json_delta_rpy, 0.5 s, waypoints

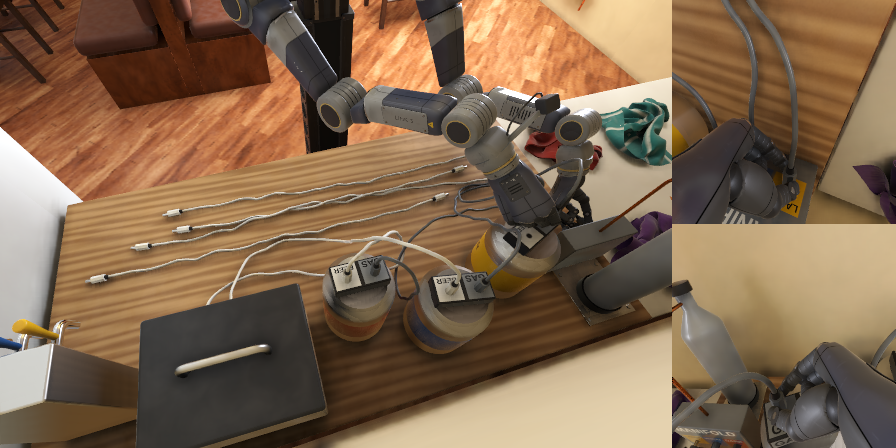R 677 217 228, 14 72 -69, 99 -17 2, 4, tips 16 34 125, 16 60 125, 6 45 62, -10 43 56, -22 42 51. L 648 437 54, 75 50 -44, 5 62 78, 3, tips 16 -35 124, 16 -60 126, 7 -45 62, -10 -43 56, -22 -42 51. Base. Camera 885 -254 736, -50 15 -85, 28 96 0

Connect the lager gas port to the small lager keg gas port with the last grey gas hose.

{"right": {"position": {"x": 1.8, "y": -0.5, "z": -5.3}, "rotation": {"roll": 0.0, "pitch": -1.2, "yaw": 0.2}, "grip": 0.00, "thumb": {"thumb_x": 3.0, "thumb_y": 21.4, "thumb_z": -7.4}, "index": {"index_x": 4.1, "index_y": -20.5, "index_z": -7.8}, "middle": {"middle_x": -0.1, "middle_y": 0.0, "middle_z": 0.5}, "ring": {"ring_x": -0.2, "ring_y": 0.0, "ring_z": 0.3}, "little": {"little_x": 0.6, "little_y": -0.8, "little_z": 0.7}}, "left": {"position": {"x": 6.2, "y": 0.6, "z": -0.6}, "rotation": {"roll": -0.2, "pitch": 0.7, "yaw": -0.2}, "grip": 0.00, "thumb": {"thumb_x": 2.9, "thumb_y": -29.3, "thumb_z": -13.8}, "index": {"index_x": 5.4, "index_y": 31.1, "index_z": -15.1}, "middle": {"middle_x": 0.1, "middle_y": -0.3, "middle_z": 0.4}, "ring": {"ring_x": -0.2, "ring_y": 0.3, "ring_z": 0.0}, "little": {"little_x": 0.7, "little_y": 0.9, "little_z": 0.8}}, "base": {"forward": 0.1, "left": -0.1, "turn_left": 0.0}}
